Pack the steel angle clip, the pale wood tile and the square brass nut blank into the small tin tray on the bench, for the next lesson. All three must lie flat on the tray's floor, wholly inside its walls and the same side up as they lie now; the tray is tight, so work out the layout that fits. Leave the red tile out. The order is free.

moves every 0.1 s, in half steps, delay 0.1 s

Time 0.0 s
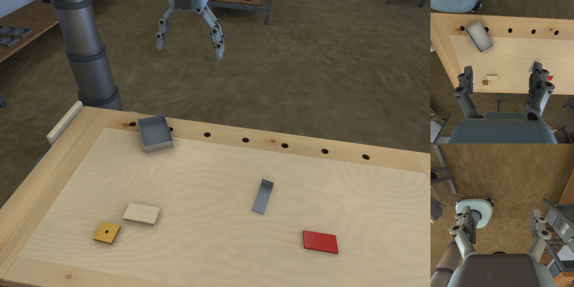C545 R265570386499600500401499514104e281540459 L490573386500600501599500485104e515517461

hold
L495500491
L486502476
L472504446497502500500
L456504418494502501500
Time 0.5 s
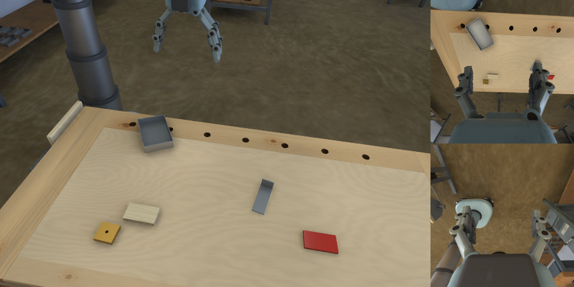C545 R265570386499600500401499514104e281540459 L488573383500600501599500485104e512522459

L442506398493502499500
L434506386493502499460
L429506379493502499460
L430506377493502499460
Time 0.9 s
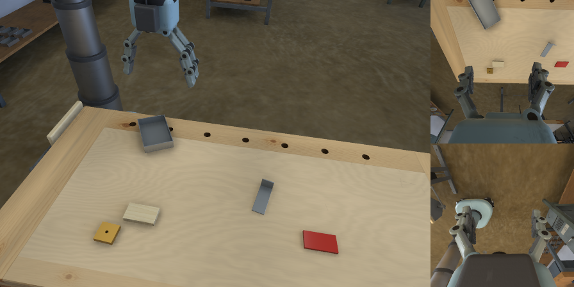C545 R265570386499600500401499514104e281540459 L475575360498600497599501483099e487538441

L430506377493502499500
L430506377492502501500
L436504385490504500500
L445504400
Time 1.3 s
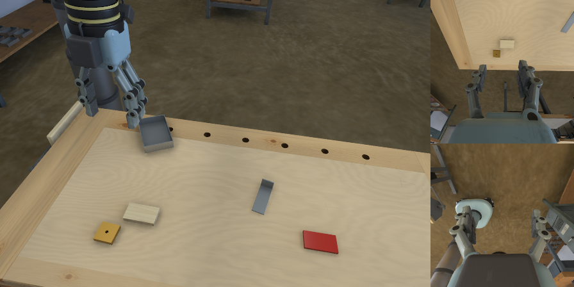C545 R265570386499600500401499514104e281540459 L459577334497600494598501480063e463534418

L457502423493502499500
L472500449
L486500473
hold
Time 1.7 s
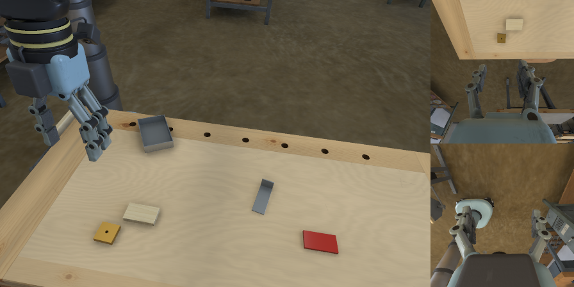C545 R265571386499600500401499514104e281540459 L451577319498600491598500479063e451520405

L501500498
hold
hold
hold
hold
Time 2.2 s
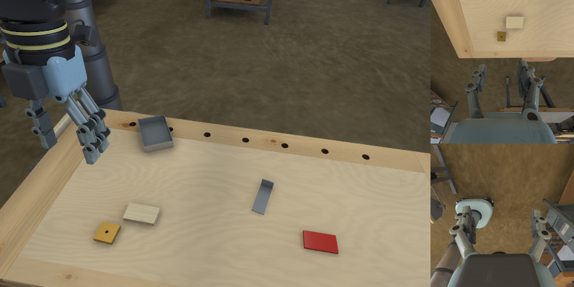C545 R265571386499600500401499514104e281540459 L450578319498599490598500479063e451519404

R500504503e500506500 L500506500e500506500
R500516503e499516502 L500516500e500518500
R500528500e500528500 L500526500e500530500
R500536500e498538499 L500536500e500540500
R500544500e500544500 L500544500e500546500
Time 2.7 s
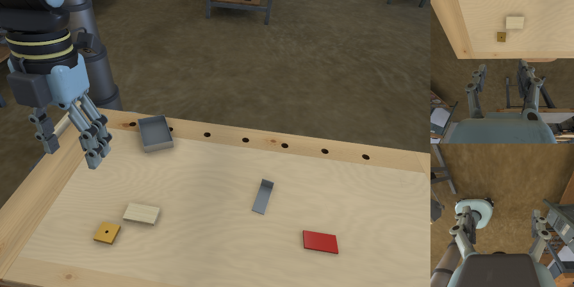C545 R265574386499600500401499514104e281543460 L450581319498599490598500479063e451523404

R500552500e502546501 L502552501e500548500
R500550500e502544501 L502550501e500546500
R502542501e499542502 L500544500e500546500
R500538503e497542500 L500538500e500546500
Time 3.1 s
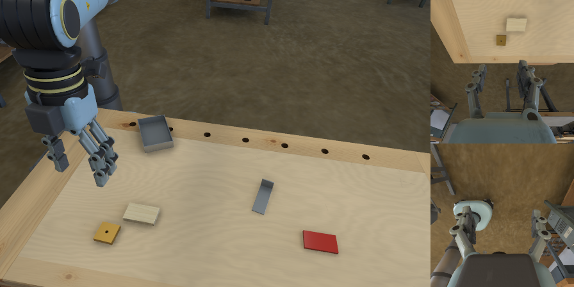C545 R265585386499600500401499514104e281553460 L451592319498599490598500479063e451533404

R500540503e497542500 L499540502e500546500
R500542500e500542500 L499542502e500546500
R500540500e498542499 L500540500e500546500
R500540500e498542499 L502540501e500546500
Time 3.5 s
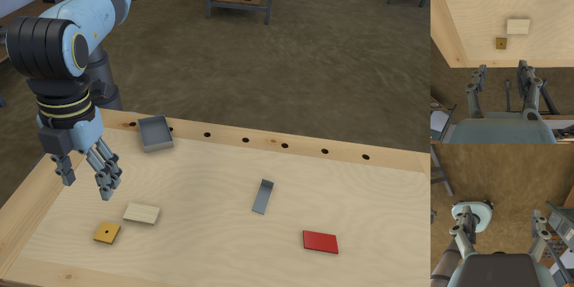C545 R265594386499600500401499514104e281562460 L450601319498599490598500479063e451543404

R499538502e498540499 L502538501e500546500
R499538502e497540500 L500538500e500546500
R502540501e498542499 L500540500e500546500
R500540500e498542499 L499540502e500546500
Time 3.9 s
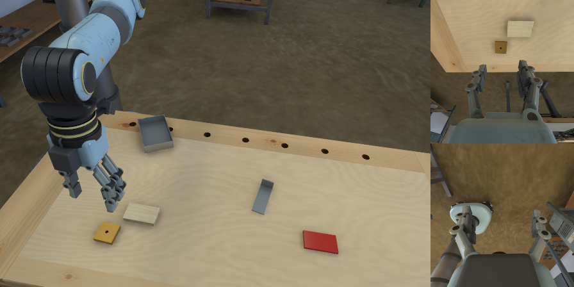C545 R265603386499600500401499514104e281571460 L450610319498599490598500479063e451553404

R500538500e498540499 L500538503e500546500
R499536502e496540499 L500536500e501544498
R499538502e496542499 L500538500e501546498
R500540500e496542499 L500540500e501548498
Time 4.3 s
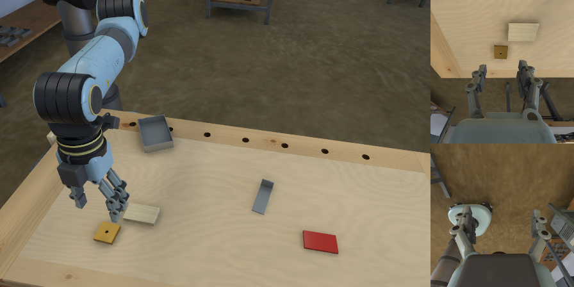C545 R265612386499600500401499514104e280580460 L450619319498599490598500479063e451563404

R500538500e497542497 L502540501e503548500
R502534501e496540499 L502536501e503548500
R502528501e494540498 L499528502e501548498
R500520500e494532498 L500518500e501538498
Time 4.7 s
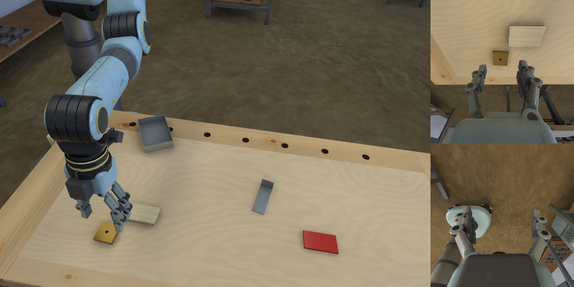C545 R265620386499600500401499514104e279589460 L451628319498599490598500479063e452573404

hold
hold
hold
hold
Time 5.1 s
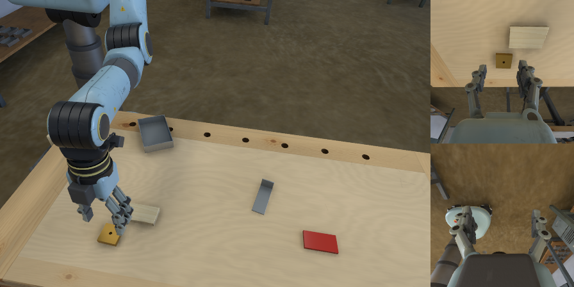C545 R265622386499600500401499514104e278593459 L451630318498599490598500479063e452578404

hold
L507498498
L518498494
L530500489500498500500
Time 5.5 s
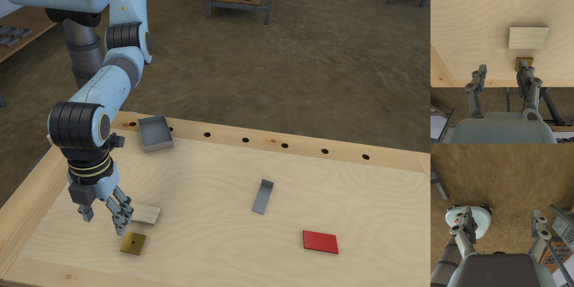C545 R265623386499600500401499514104e278593459 L451630318498599490598500479063e452578403

L538502485
L531504487498498499500
L521504494
L510504498
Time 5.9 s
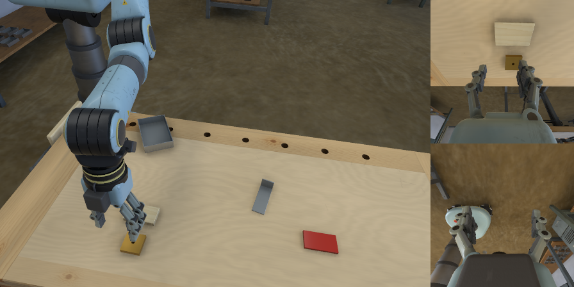C545 R265623386499600500401499514104e278593459 L458630315498599490598500480063e455573401

hold
hold
hold
L504506501499500502500
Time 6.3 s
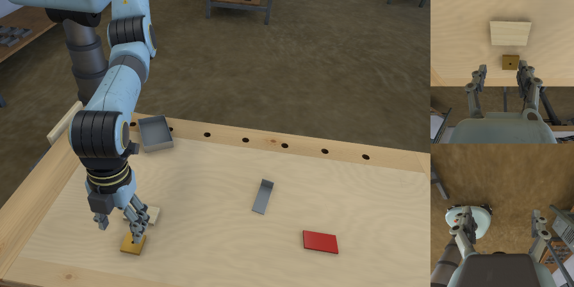C545 R265623386499600500401499514104e278593460 L459631315498599489598499480063e455573401

L511512499496498502500
L518514497490498502500
L519514495489500504500
L518520497490500502500
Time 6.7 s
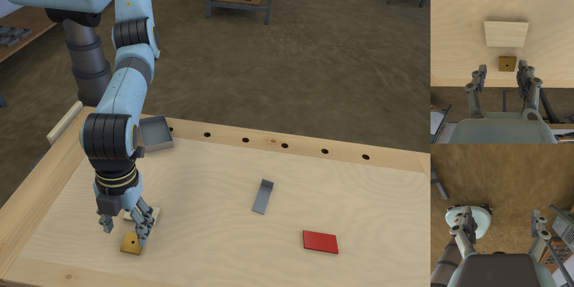C545 R265623386499600500401499514104e278593459 L462634315497599485598500481063e457575402

L513524497
L506522499497500500500
L501512498
hold
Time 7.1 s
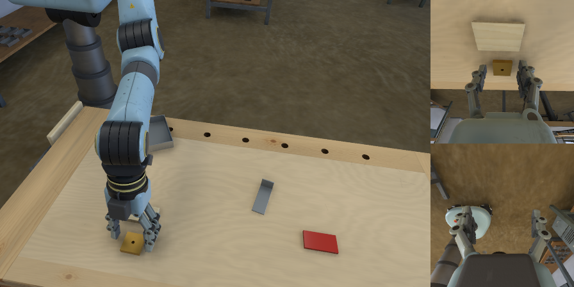C545 R265623386499600500401499514104e278593460 L464638314496598481598500481063e459576404

L500500500500500500472
hold
L500500497
hold
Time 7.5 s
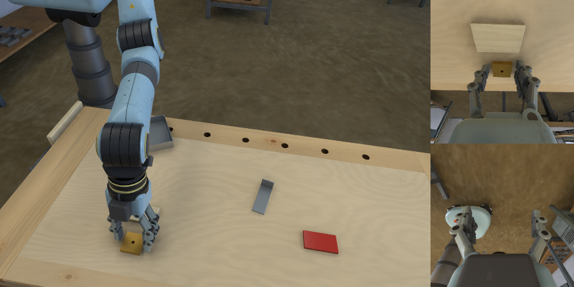C545 R265623386499600500401499514104e278593459 L464639314496598481598500481047e459576404

hold
hold
L500498503500500500492
hold
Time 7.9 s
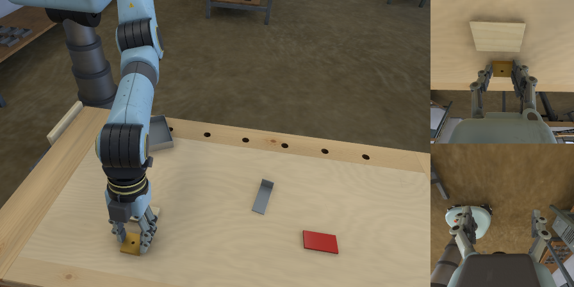C545 R265623386499600500401499514104e278593459 L464639314496598481598500481040e459576403

hold
hold
hold
hold
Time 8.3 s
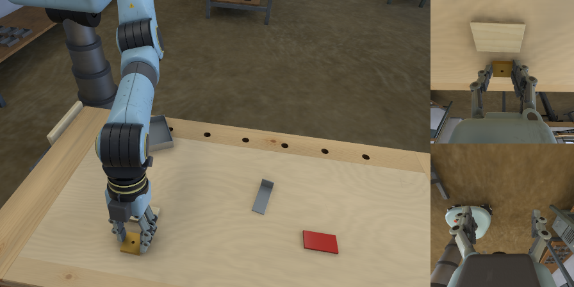C545 R265623386499600500401499514104e278593459 L464639314496598481598500481040e459576403

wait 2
L500484500
L499468504
L499458520500506500500
L500454541501516498500
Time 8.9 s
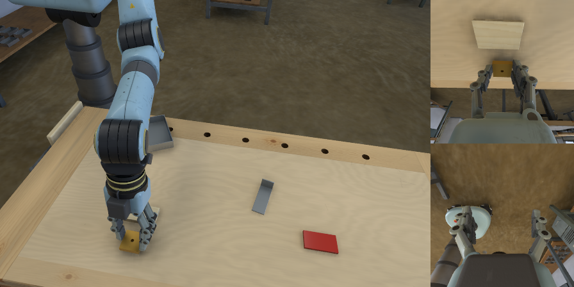C545 R265623386499600500401499514104e278593459 L464636314496598481598500481040e459576404

L499460574501530498500
L499470602503540500500
L496484624504548498500
L496492634506554499500
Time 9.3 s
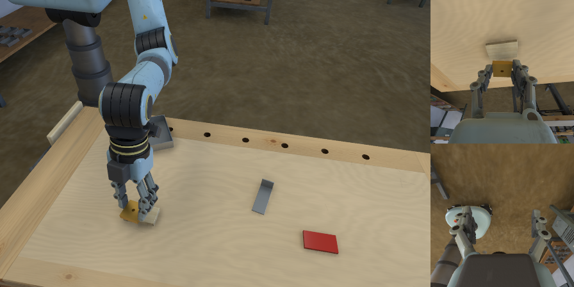C545 R265623386499600500401499514104e278593459 L464627328494598482593499463040e467587416

L496498637504554501500
L496502637504554501500
L495506638504556501500
L496510637503554503500
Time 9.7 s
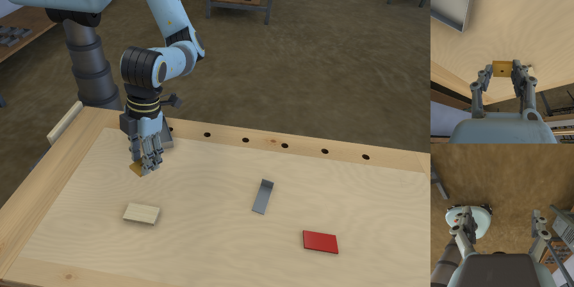C545 R265623386499600500401499514104e278593459 L463626357489598487571499430040e484594439

L498512622502550504500
L497514604502542504500
L497512576500530503500
L497508547500520503500
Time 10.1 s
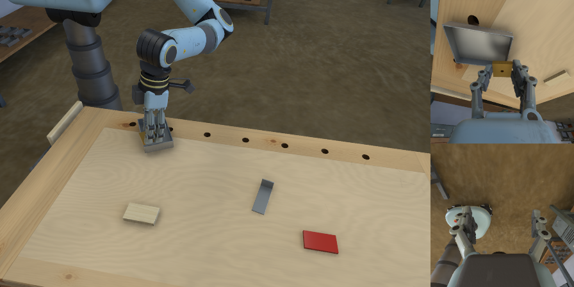C545 R265623386499600500401499514104e278593459 L463628383484598492542499409040e504584459

L499504523
L499502507
hold
hold
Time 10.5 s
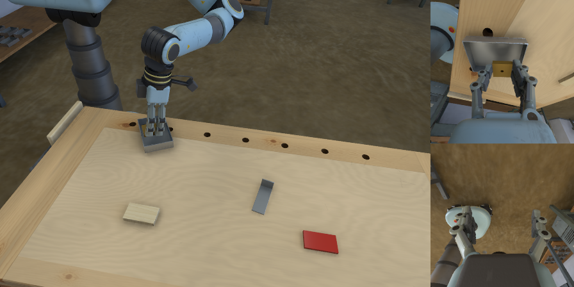C545 R265623386499600500401499514104e278593459 L462630389482598493534500406040e509579464

L501502498
L500508497500502500500
L500514497
L500520500
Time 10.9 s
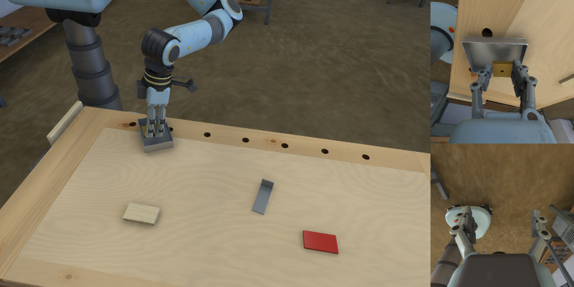C545 R265623386499600500401499514104e278593459 L463631389482598493534500406040e508580464

L498526499
L497526497
L497520497
L497514500
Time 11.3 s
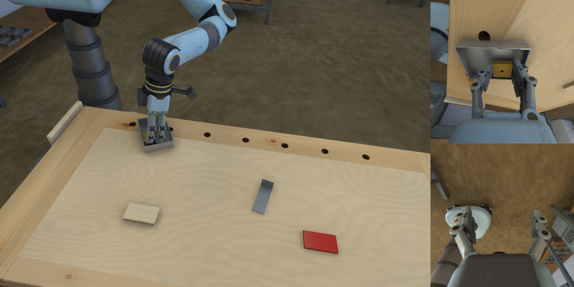C545 R265623386499600500401499514104e278593460 L462636388482598494533500406040e504585465

L497506500
L499504502500500500510
L500504500500500500505
hold
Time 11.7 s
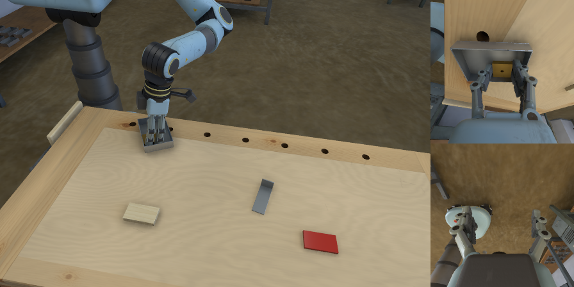C545 R265623386499600500401499514104e278593459 L462638388482598493533500406040e502587465

hold
hold
hold
L499496502
